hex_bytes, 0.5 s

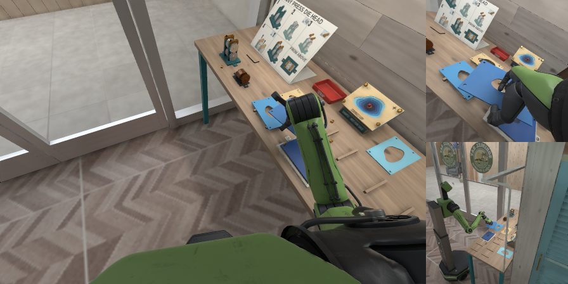R 282 540 416, -11 99 12, 80 2 60, 22, tips 17 20 108, 18 70 108, 6 45 63, -10 43 56. Base. Head -8 58. Camera 677, 0 85 53, 100 0 0

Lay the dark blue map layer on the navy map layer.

3967C6A3476B822A2AECE800800800800800800800800800800800800800800800800800
